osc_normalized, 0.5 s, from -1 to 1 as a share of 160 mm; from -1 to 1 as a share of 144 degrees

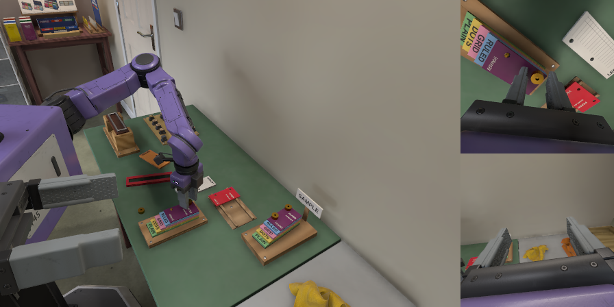R 427 -296 489, 93 36 -7, 36 -91 20, 94. L 433 152 59, 0 0 -100, 50 87 0, 33. Base. Camera 541 -493 708, 1 81 -59, 100 1 4

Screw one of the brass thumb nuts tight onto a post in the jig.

[0.000, 0.000, 0.000, 0.000, 0.000, 0.000, -1.00, 0.000, 0.000, 0.000, 0.000, 0.000, 0.362, 0.30, 0.000, 0.000, 0.000]
